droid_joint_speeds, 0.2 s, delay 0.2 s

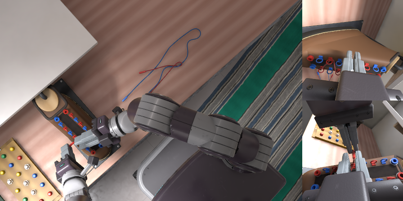R joints -25 44 23 111 -42 -70 -46, 427 143 1037, 39 87 -32, 71 -6 70, 16. L joints 12 10 46 117 -37 -40 106, 445 193 1024, 67 -25 -69, 71 -6 71, 6. Torso joints 803. Base. Camera 258 -5 2266, 8 -9 -99, -73 -69 0

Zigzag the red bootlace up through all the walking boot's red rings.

[-0.06, 0.05, -0.02, -0.08, 0.05, 0.03, 0.03, 0.83, -0.02, -0.02, 0.00, 0.01, 0.02, 0.00, 0.00, 1.00, 0.000, 0.000, 0.000, 0.00]
